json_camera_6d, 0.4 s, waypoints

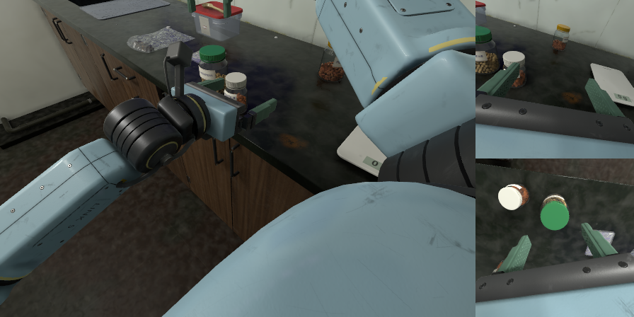R -67 -349 526, 0 67 74, -90 -32 29, 84. L 10 -119 421, 60 -44 67, 79 45 -42, 110. Camera 363, 0 -68 -74
{"right": {"position": [-0.067, -0.349, 0.526], "rotation": [-0.429, 0.667, -0.609, -0.903, -0.316, 0.290], "gripper": 0.084}, "left": {"position": [0.010, -0.119, 0.421], "rotation": [0.120, -0.777, -0.618, 0.789, 0.452, -0.415], "gripper": 0.110}}

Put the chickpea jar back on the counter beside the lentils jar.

{"done": true}
